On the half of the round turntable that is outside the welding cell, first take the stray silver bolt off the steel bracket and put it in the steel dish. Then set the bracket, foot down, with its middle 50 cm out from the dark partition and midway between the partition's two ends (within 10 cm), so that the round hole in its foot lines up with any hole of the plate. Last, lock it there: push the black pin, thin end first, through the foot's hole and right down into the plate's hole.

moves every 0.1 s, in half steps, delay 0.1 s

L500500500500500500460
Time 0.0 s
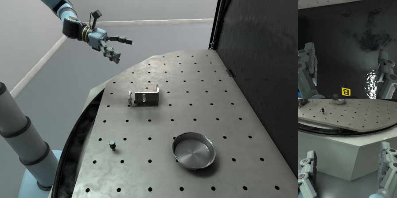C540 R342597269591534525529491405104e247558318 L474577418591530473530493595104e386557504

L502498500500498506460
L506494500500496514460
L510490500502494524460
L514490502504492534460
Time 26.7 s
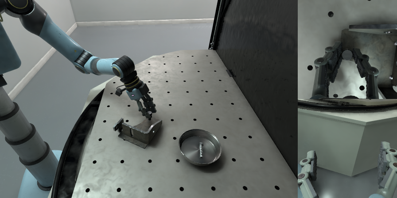C540 R342642269591534525529491405104e246603318 L496638391541589482459501409021e417608453

hold
hold
L500508502
L500516502
L498518500
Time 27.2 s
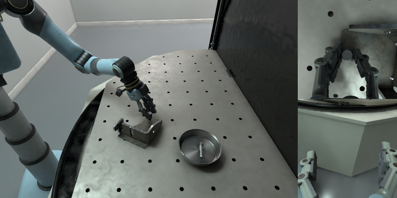C540 R342642269591534525529491405104e246602318 L496639391541589482459501409021e417608454

L498512500
hold
hold
hold
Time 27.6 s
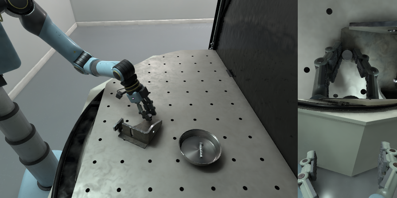C540 R342642269591534525529491405104e246603318 L496642391541589482459501409021e416609454

hold
L500502500500500500522
hold
hold
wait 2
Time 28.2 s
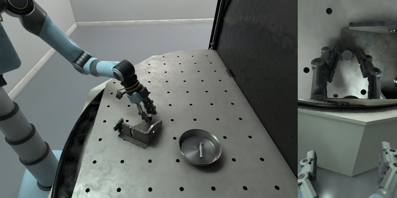C540 R342642269591534525529491405104e246603318 L496642391541589482459501409042e416609453

L500498502
L500484502
L498462502
L492434504
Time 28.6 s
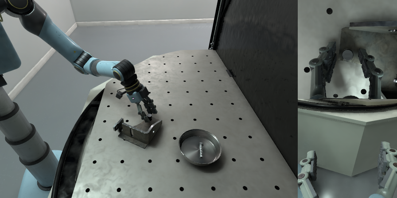C540 R342642269591534525529491405104e246603318 L496641391541589482459501409044e416609454

L480414508
L476416510
L478434510
L486458508
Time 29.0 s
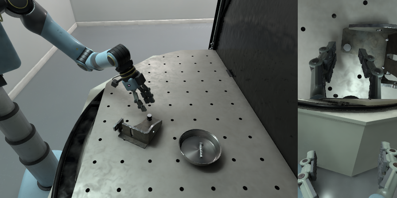C540 R342642269591534525529491405104e246603318 L492625393541589482459501409043e420606456

L494482504
L498496500
hold
hold
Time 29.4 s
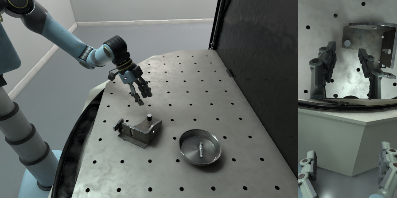C540 R342642269591534525529491405104e246603318 L490620394541589482459501409044e422604458

hold
hold
hold
hold
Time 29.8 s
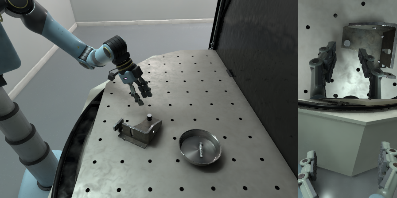C540 R342642269591534525529491405104e246603318 L490620393541589482459501409044e422604458

hold
hold
hold
hold
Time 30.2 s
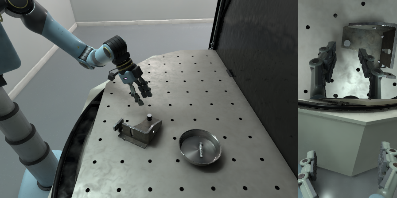C540 R342642269591534525529491405104e246603318 L490620393541589482459501409044e422604458

done
